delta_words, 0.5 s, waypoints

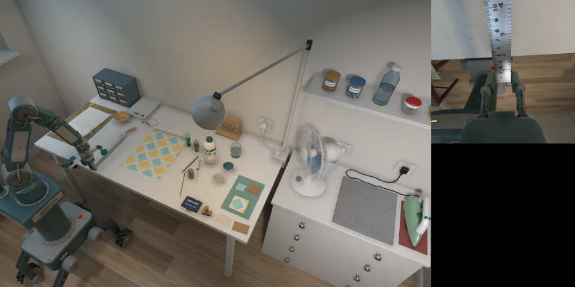R -737 1341 1094, 0 100 0, 89 0 -45, 25. Base. Camera 1404, 0 72 70, 100 0 0

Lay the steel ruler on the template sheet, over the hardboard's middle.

R left 69 up 37 away 78 tipaway 0 close 10
